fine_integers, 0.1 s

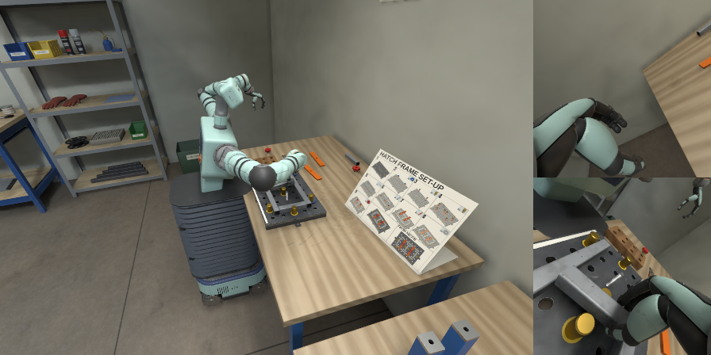R 351 -226 46, 0 0 -100, 3 100 0, 19, tips 13 23 104, 19 54 105, 4 55 105. L 360 379 240, 0 -1 -100, -94 -34 0, 45, tips 13 -10 104, 17 -67 105, 3 -69 105. Base. Camera 24 -1230 762, 18 82 -54, 97 -25 -5
35079,-22565,4602,-449,-31406,-32,1874,1298,2325,10447,1873,5400,10541,353,5518,10481,36048,37939,24018,25674,-18015,48,4549,1273,-995,10431,1723,-6743,10529,304,-6865,10527,0,0,0

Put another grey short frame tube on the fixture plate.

34832,-22644,4361,-455,-31389,-22,413,1787,5845,8735,1657,3049,9447,382,4374,9974,36039,37953,24017,25670,-18012,50,4556,1283,-928,10429,1718,-6824,10528,307,-6868,10523,2,7,0
